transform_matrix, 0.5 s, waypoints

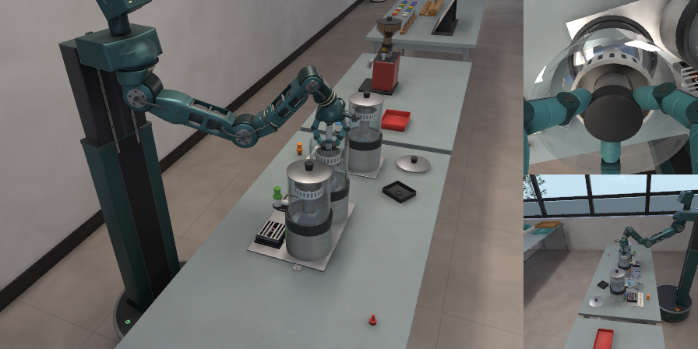R 564 326 287, 0 0 -100, -54 -84 0, 42, tips 0 -27 151, 26 15 151, -27 16 151. Base. Camera 1210 -818 1008, -54 65 -54, 79 61 -5
matrix: 0.839 -0.545 -0.005 0.564 -0.545 -0.839 0.004 0.326 -0.006 -0.001 -1.000 0.287; gripper: 0.042; thumb: 0.000 -0.027 0.151; index: 0.026 0.015 0.151; middle: -0.027 0.016 0.151
base: 0.000 0.000 0.000

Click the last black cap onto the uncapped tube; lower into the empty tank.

matrix: 0.839 -0.545 0.003 0.564 -0.545 -0.839 -0.002 0.326 0.003 0.000 -1.000 0.279; gripper: 0.027; thumb: 0.000 -0.011 0.144; index: 0.005 0.003 0.141; middle: -0.005 0.003 0.141
base: 0.000 0.000 -0.001
